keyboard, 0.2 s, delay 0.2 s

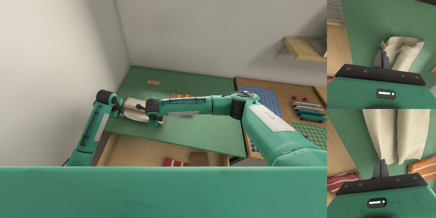R -44 670 369, 1 98 19, 25 -19 95, 3. L -261 668 420, 5 98 17, 24 -18 95, 3. Base. Head 0 55. Camera 1504, 0 82 57, 100 0 0

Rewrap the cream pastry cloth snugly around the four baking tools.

R> d4 r14 w13 i2 z2 L> d3 r14 w13 i2 l1 z2
